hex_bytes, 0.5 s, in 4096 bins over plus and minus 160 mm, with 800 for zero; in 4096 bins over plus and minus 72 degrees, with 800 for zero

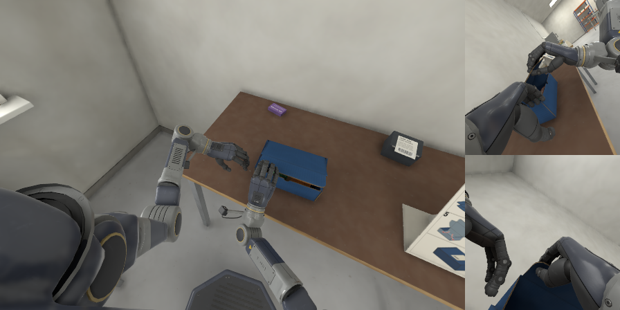R 106 529 377, 34 -1 94, -1 -100 0, 0, tips 15 39 123, 19 51 124, 5 52 124, -13 52 122, -28 54 110. L 18 611 417, 49 87 -7, -85 50 19, 59, tips 15 -9 125, 21 -83 125, 4 -83 126, -13 -84 122, -27 -82 109. Base. Camera 1481, 0 79 62, 100 0 0

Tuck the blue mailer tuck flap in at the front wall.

8348085E17F9802805FFF80080080080080080080080080080080080080080080039260573E6947478969D180777D7F47F98947FB80187A7FB8008808017FE868803800800800
